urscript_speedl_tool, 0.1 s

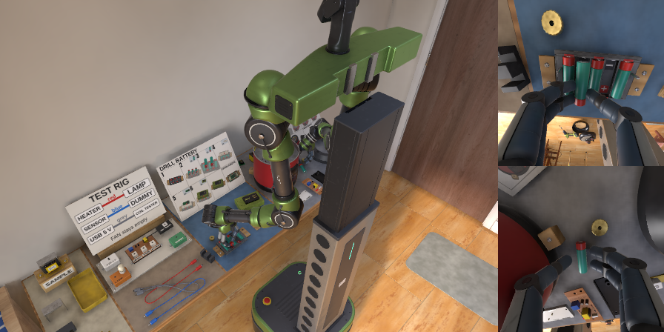R 280 1358 1529, -12 99 -4, 94 12 32, 25, tips 0 -22 145, 12 21 146, -12 20 146. L -114 1364 992, 4 100 -6, 76 1 65, 12, tips 0 15 145, 12 -15 147, -12 -14 146. Base. Camera 1409, -1 67 74, 100 2 0

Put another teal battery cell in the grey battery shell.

speedl(in_tool([0.000, 0.000, 0.000, 0.00, 0.00, 0.00]), a=5) # right
rq_move(203) # right
set_thumb([0.000, 0.000, 0.000]) # right
set_index([0.000, 0.000, 0.000]) # right
set_middle([0.000, 0.000, 0.000]) # right
speedl(in_tool([0.001, 0.004, 0.004, 0.00, 0.00, 0.00]), a=5) # left
rq_move(255) # left
set_thumb([0.000, 0.025, 0.011]) # left
set_index([0.000, -0.019, 0.009]) # left
set_middle([0.000, -0.014, 0.008]) # left
set_base([0.000, 0.000, 0.00])
